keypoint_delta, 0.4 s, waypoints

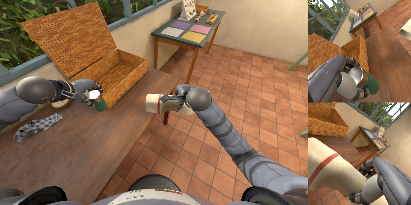R 122 452 368, 1 98 18, 0 -18 98, 53, tips 16 8 124, 21 75 126, 3 75 126, -13 72 121, -28 69 109. L -258 401 338, 4 99 14, -25 14 -96, 48, tips 16 -14 125, 21 -76 126, 4 -76 125, -13 -70 122, -27 -72 109. Base. Head 0 52. Camera 664, 0 79 62, 100 0 0

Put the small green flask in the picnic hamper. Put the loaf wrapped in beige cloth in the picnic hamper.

R500499499500498516500503487t500521498i500486497m500492498r500498500l500500500 L500499499504498515496502487t500481497i500511498m501508498r500500500l500500500 B500500471
